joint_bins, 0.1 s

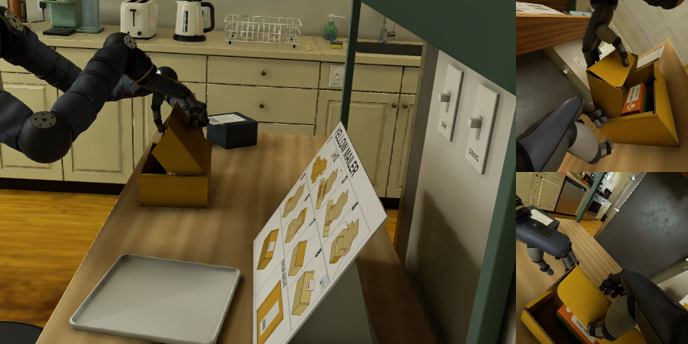R joints 69 19 -63 105 38 -89 53, 563 12 1016, 12 3 -99, 95 30 12, 57, tips 15 10 125, 21 82 126, 4 82 126, -12 83 122, -28 85 109. L joints 35 43 -33 100 83 -46 -30, 585 137 939, 28 -39 -88, -51 71 -48, 30, tips 15 -25 124, 24 -71 126, 7 -69 125, -9 -40 66, -22 -39 59. Torso joints 678. Base. Camera 752 -1355 1425, 1 94 -35, 100 1 5

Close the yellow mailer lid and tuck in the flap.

121 132 123 139 110 133 135 146 128 128 128 128 128 128 128 128 128 128 128 128 128 128 128 128 128 128 128 128 128 128 72 128 128 128 128 128 128 128 128 128 128 128 128 128 128 128 128 128 128 128
